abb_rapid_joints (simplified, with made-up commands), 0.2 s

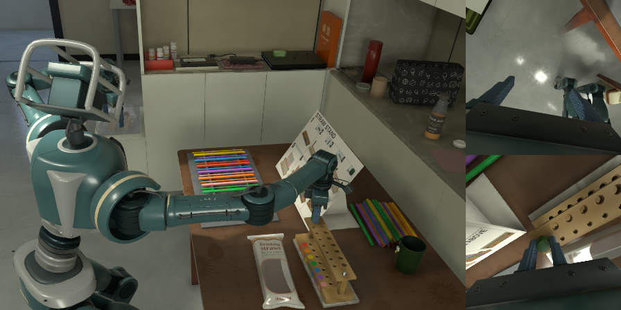R joints 92 40 -91 47 -90 90 -122, 605 -392 881, 2 0 -100, -77 -64 -1, 25. L joints 2 103 8 110 105 -95 21, 353 440 972, 0 0 -100, 0 -100 0, 110. Torso joints 303. Base. Camera -355 -1002 1766, 59 62 -52, 74 -67 4
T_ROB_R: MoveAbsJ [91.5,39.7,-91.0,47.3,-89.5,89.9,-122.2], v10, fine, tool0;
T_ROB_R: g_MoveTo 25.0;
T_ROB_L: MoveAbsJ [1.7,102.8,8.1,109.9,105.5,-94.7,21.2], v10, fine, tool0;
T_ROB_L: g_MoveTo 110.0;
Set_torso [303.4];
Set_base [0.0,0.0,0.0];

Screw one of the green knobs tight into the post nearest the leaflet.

T_ROB_R: MoveAbsJ [91.4,39.5,-90.7,47.1,-89.7,90.1,-96.5], v10, fine, tool0;
T_ROB_R: g_MoveTo 18.0;
Set_base [0.2,0.0,0.0];
